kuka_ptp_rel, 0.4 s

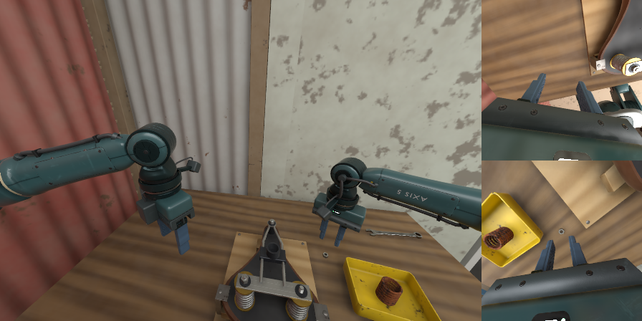R joints 94 36 -94 89 -87 88 -98, 511 -170 78, 0 0 -100, 49 87 0, 28. L joints 100 56 -79 124 105 -102 -138, 353 204 176, 1 0 -100, -49 -87 0, 60. Torso joints 324. Base. Camera 120 17 468, 90 17 -40, 18 -98 0

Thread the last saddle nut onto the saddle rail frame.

R: PTP_REL {A1 -3.19, A2 0.16, A3 -0.76, A4 0.06, A5 -2.93, A6 -2.89, A7 -28.64}
